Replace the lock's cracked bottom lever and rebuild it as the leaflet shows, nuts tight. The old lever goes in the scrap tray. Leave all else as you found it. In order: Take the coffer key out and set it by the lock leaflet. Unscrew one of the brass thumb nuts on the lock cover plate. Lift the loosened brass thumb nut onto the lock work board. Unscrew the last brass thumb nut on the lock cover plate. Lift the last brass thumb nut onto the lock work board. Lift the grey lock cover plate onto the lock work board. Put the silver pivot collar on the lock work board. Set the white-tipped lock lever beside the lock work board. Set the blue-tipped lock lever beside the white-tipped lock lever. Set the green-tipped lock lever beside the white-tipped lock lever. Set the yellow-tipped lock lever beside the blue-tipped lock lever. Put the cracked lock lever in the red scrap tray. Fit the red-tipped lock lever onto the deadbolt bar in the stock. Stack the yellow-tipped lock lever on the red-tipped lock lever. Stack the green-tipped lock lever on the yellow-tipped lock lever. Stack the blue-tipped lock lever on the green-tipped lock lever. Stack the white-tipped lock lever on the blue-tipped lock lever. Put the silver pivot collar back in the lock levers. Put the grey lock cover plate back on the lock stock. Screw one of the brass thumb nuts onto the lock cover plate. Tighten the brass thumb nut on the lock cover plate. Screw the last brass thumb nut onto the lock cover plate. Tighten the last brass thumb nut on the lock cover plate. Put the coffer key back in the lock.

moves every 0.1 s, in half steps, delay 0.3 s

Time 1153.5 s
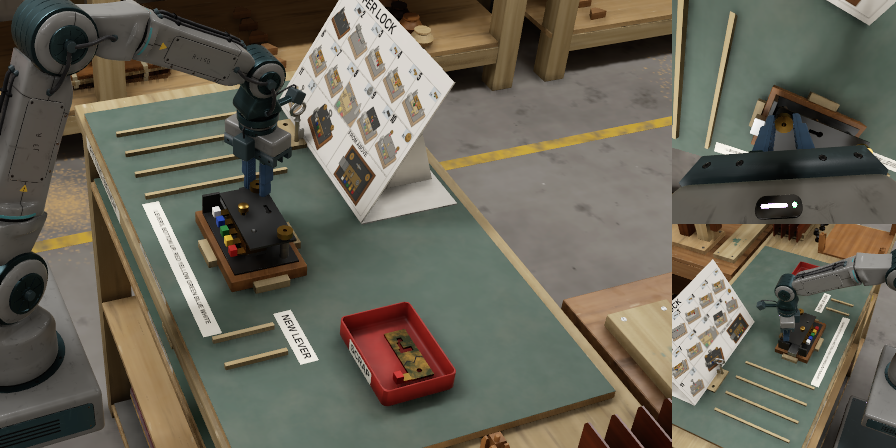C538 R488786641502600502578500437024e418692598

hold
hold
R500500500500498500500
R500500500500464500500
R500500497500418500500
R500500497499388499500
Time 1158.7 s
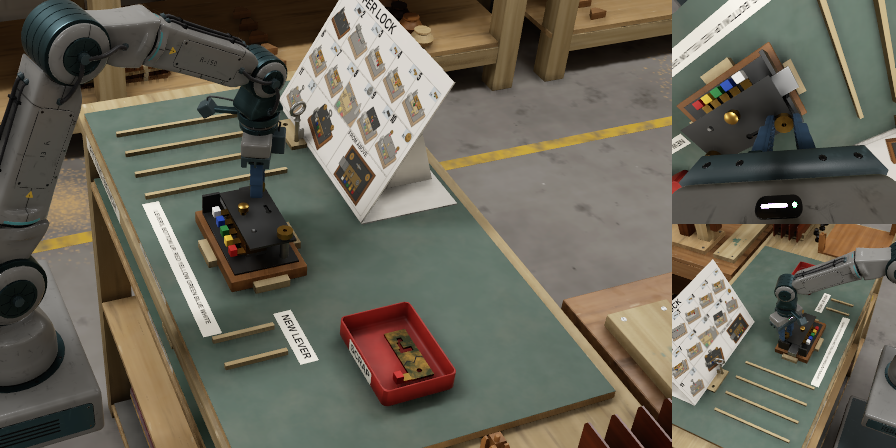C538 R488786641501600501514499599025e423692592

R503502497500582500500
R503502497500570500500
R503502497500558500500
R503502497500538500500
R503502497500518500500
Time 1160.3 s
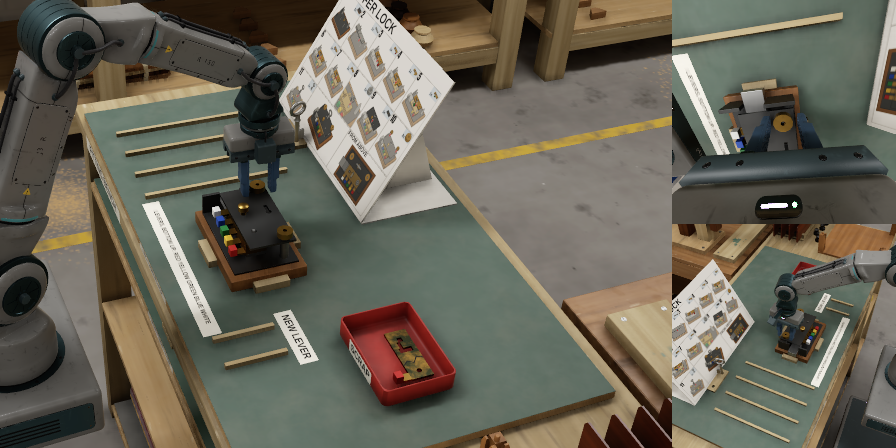C538 R488786640501600501594498535037e421692595

R509460546499458499500
R515482562496428498500
R520496582494412497500
R523502597494406497500
R524502605496404496500
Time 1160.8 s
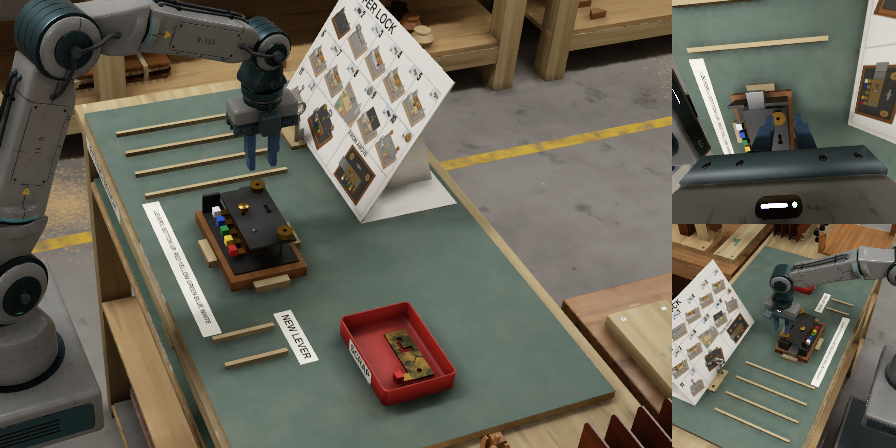C538 R490774648502600501585498552027e422693597

R526500606497404494500
R526500606500404492500
R524500607500404492500
R524500607502404493500
R523500603502408493500
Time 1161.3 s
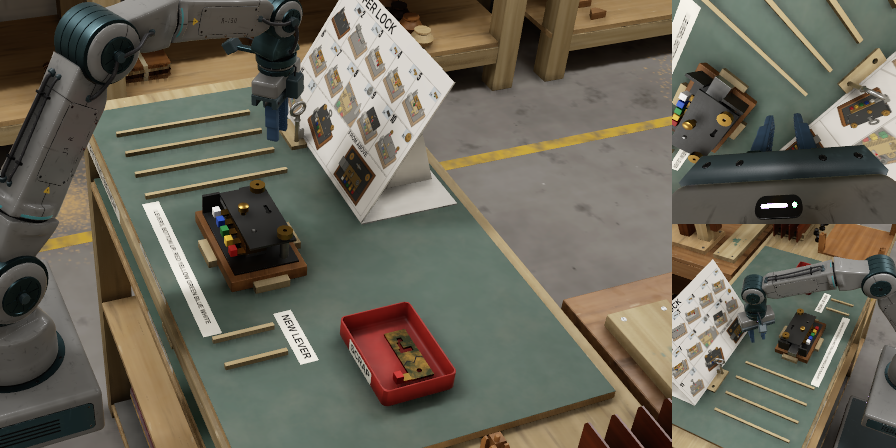C538 R496774670505600499526500596027e432701609

R520500587505420493500
R514502569504436496500
R509510543503460497500
R507514523501480499500
R502508509
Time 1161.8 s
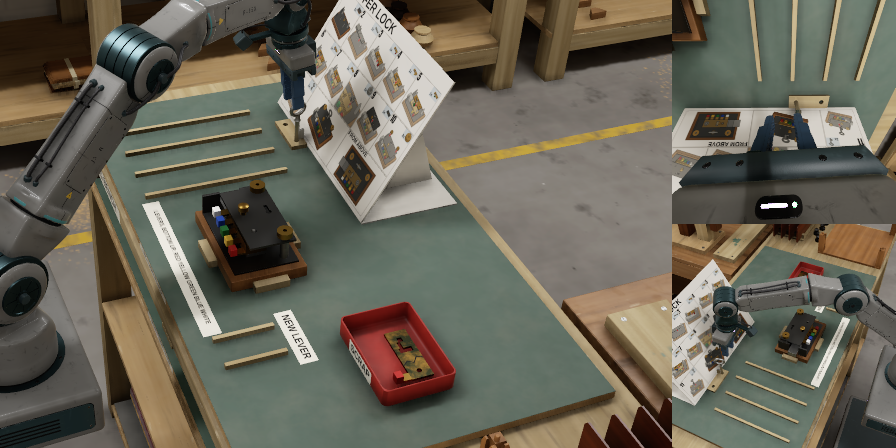C538 R502774697510599506448500585027e443717623

hold
R500502500
hold
hold
R500508500
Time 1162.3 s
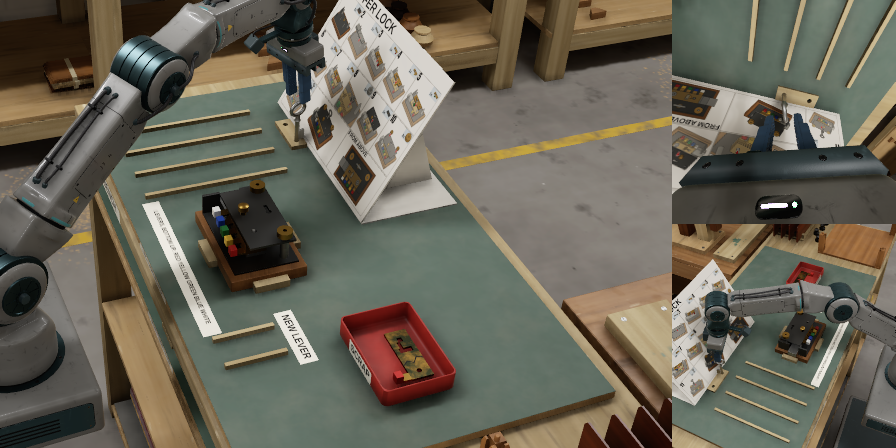C538 R503776703510599509432500574027e445723627

R501518501501498499500
R503532503
R503540503500498500500
R503536503
R503526503
R501516501
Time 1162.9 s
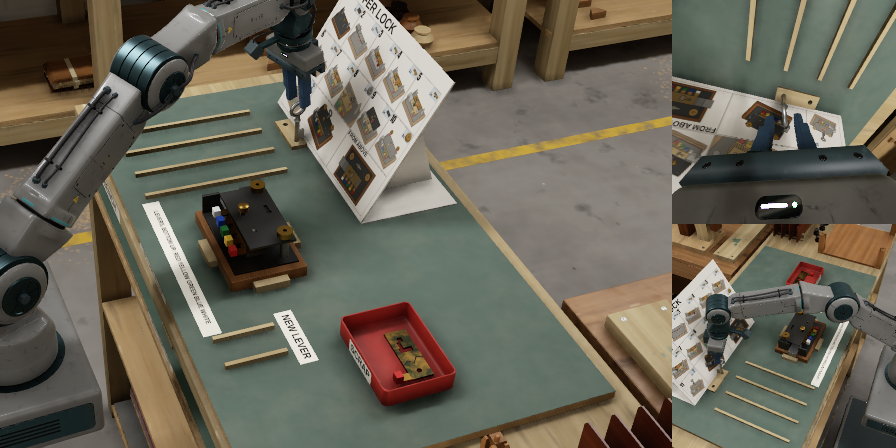C538 R504780703510599510432500573027e446723627

R501512501500500500472
hold
R500502500
hold
R501498499
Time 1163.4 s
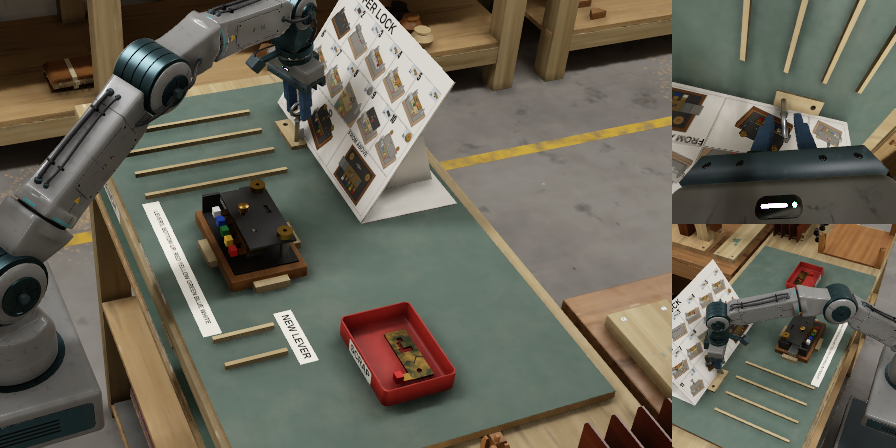C538 R504787704510599509431500573015e446725627

R501486499
R501468499
R499436496
R498414486
R495406462500492500500
R495418437500482500500
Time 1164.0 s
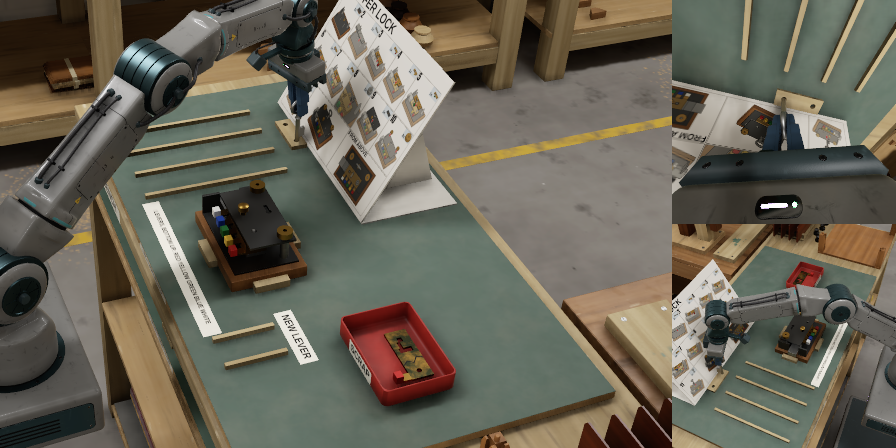C538 R504784704510599509431500573007e447725628

R492444413500460500500
R488470395500440500500
R487490385500436500500
R486496383500442500500
R487500385500444500500
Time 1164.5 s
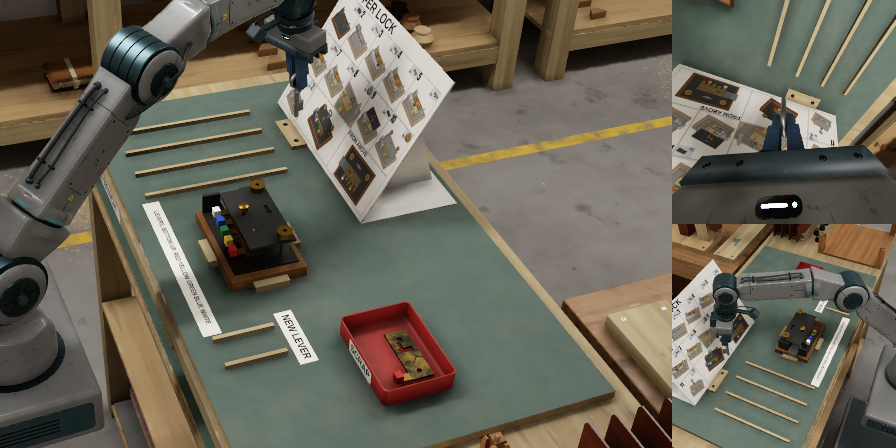C538 R503764692509599511422500562007e443713617

R487498385500446500500
R488498382499446501500
R486498383499446501500
R489500386499446501500
R490502390500448500500
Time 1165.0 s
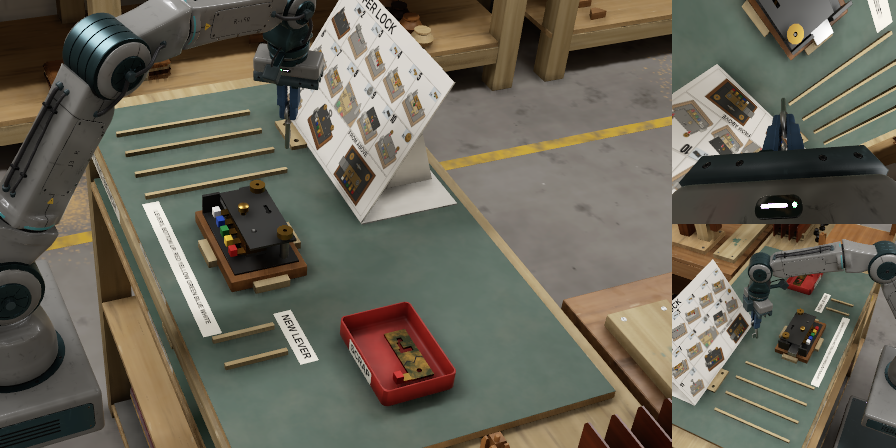C538 R500763662503599514401501515007e435697592

R490508409500456500500
R492518429500466500500
R496528460499480501500
R500532482
R500522494
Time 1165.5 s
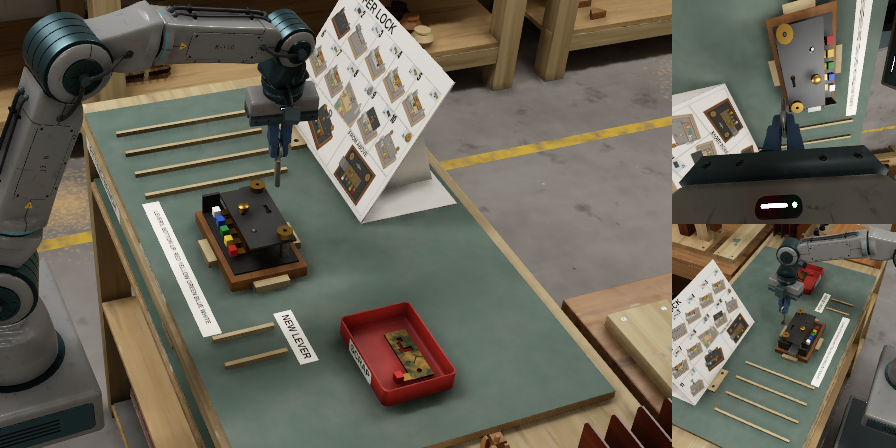C538 R496764634497599514405501470007e426690579

hold
hold
hold
hold
R497500497
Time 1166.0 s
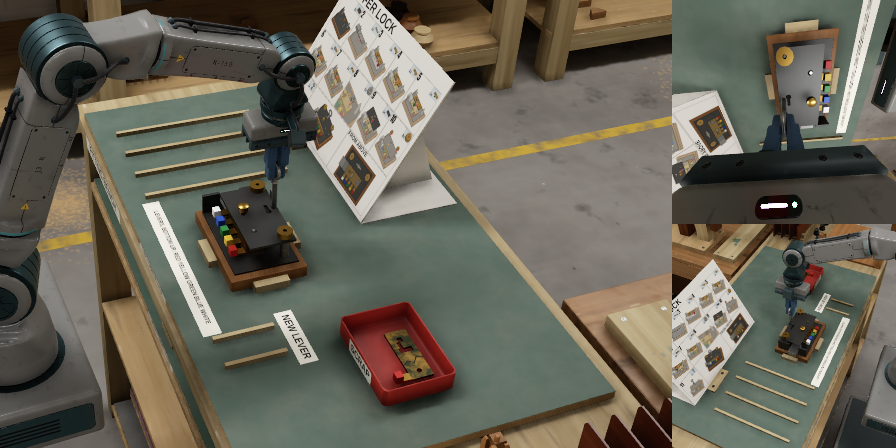C538 R495769629495599513408500461007e425690577

R493500495499498499500
R492502494
R490502495
R493502495
R493502495
R496506498
R497510500
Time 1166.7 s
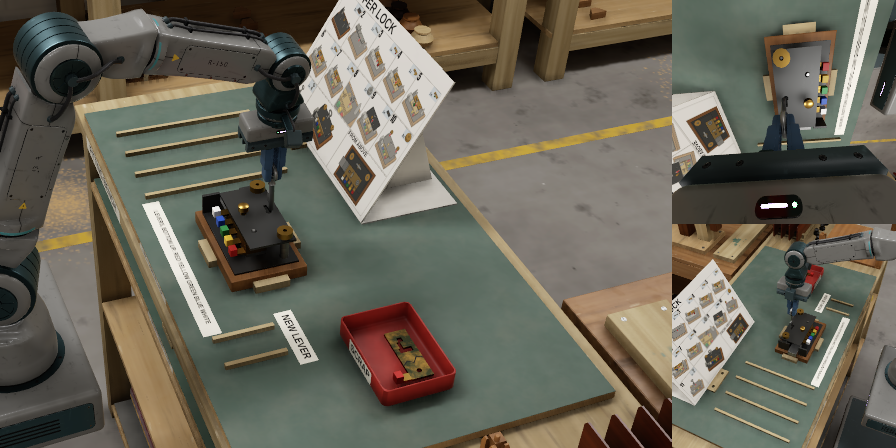C538 R494770628496599512408501461007e424689577

R500512500
R500512500
R500512500
R500512500
R500510500
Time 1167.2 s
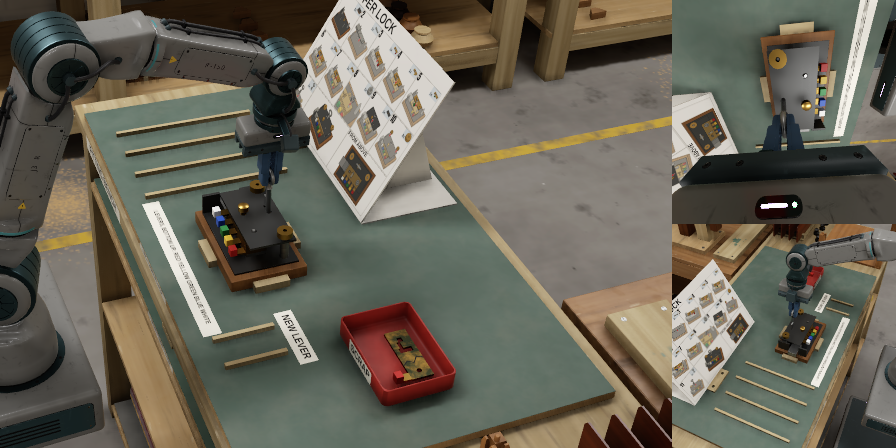C538 R493772627496599512408501461007e423689577

R500510500
R500512500
R500512500
R500512500
R500512500
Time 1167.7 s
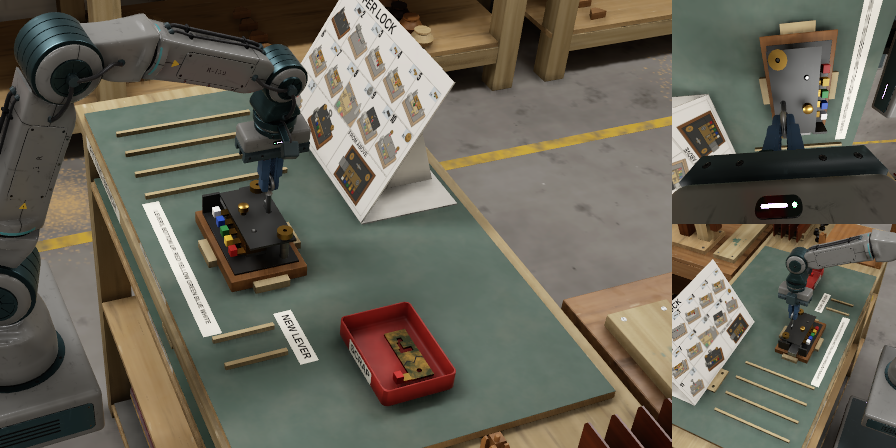C538 R493775627495599512408501461007e424689577

R500512500
R500512500
R500510500
R500510500
R500512500
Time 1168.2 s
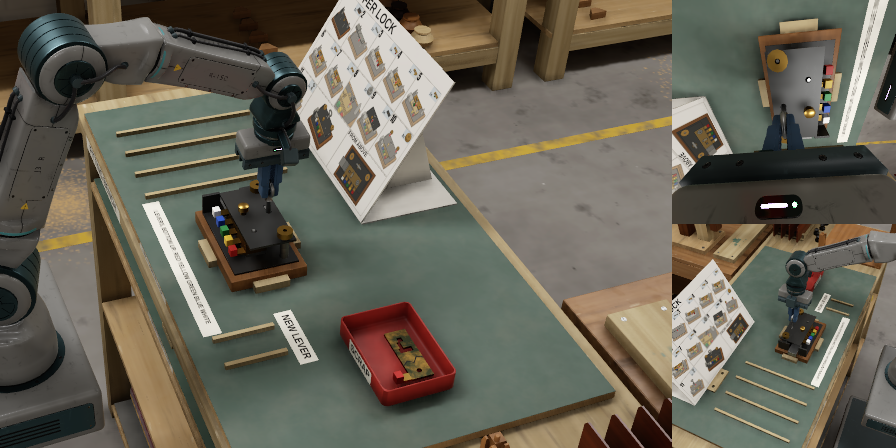C538 R493778627495599512408501461007e425690577

R500512500
R500500500
hold
hold
hold
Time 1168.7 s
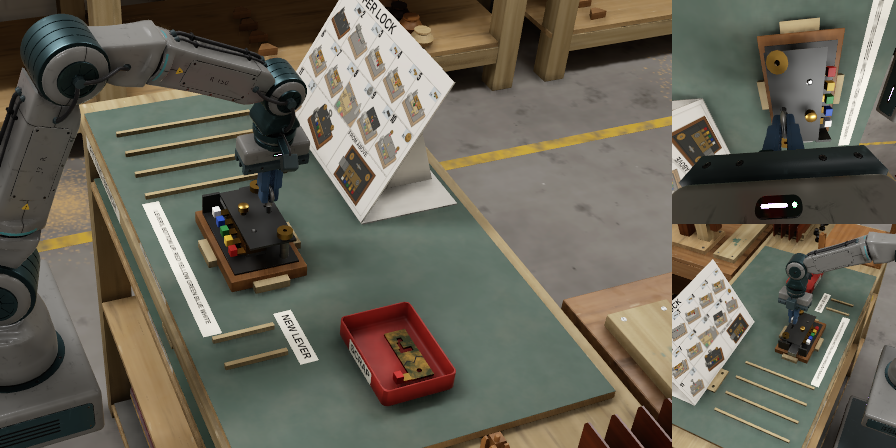C538 R493780627496599512408501461007e426690577

hold
hold
R500500500500500500521
hold
hold
hold
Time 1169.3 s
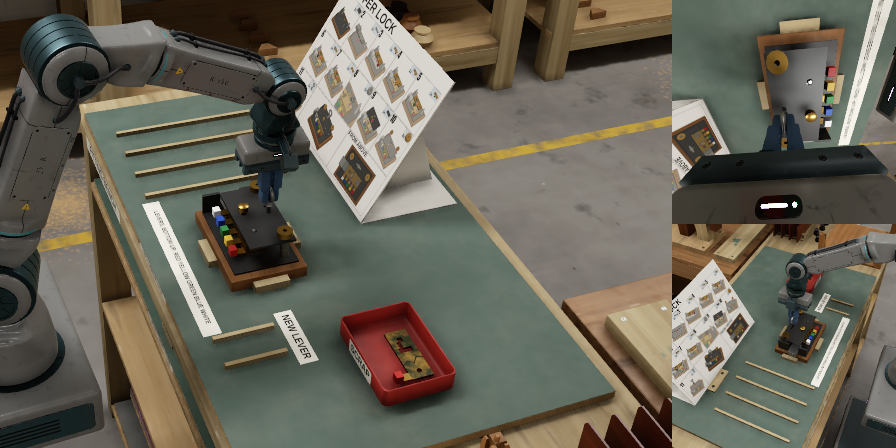C538 R493780627496599512408501461007e426690577

hold
R500490500
R500474500
R500450500
R499428499500500500532
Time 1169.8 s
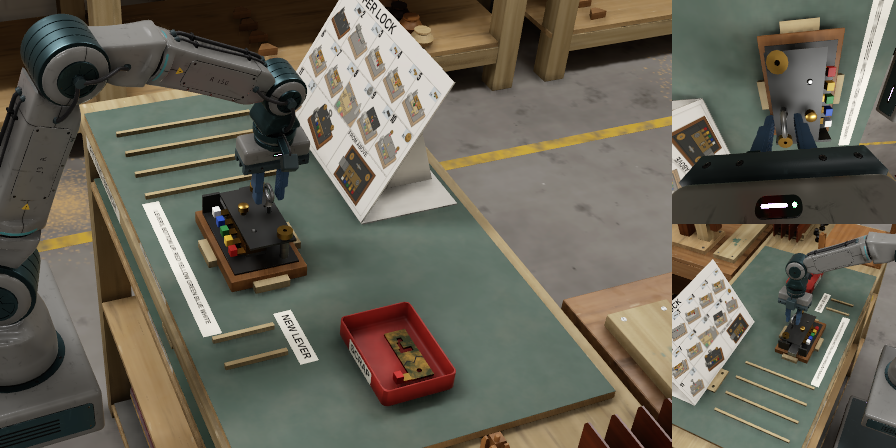C538 R493780627495599512408501461028e426690577

R486420491
R470424479
R448440463
R432458451
R422468447
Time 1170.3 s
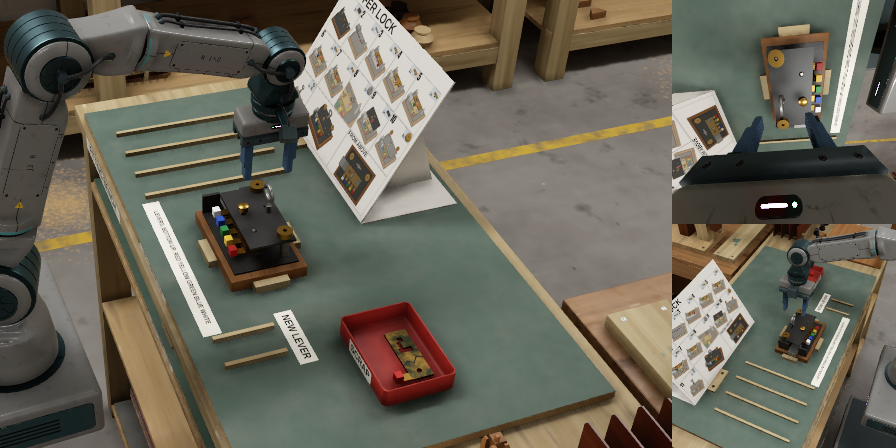C538 R491765626496599512408501461060e421688576

R421472445
R436478453
R455486468
R478494485
R492498494
